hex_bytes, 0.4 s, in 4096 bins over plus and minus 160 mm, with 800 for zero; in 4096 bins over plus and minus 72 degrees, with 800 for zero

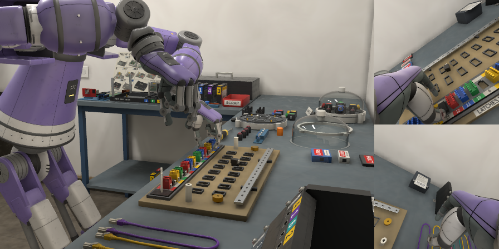R -17 165 806, 0 100 -1, 82 -1 -57, 19, tips 15 23 124, 15 70 125, 7 44 74, -10 40 66. L 63 331 1241, -1 100 -2, -94 0 34, 19, tips 15 -24 124, 15 -71 125, 6 -45 70, -10 -41 65. Base. Camera 384, 0 21 98, 100 0 0

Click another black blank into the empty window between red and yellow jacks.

800800800800800800CDD8008008008008008008008008008008008007FD7568907B58017F4CDC8008008008008008007FA80380D80180D803800800800
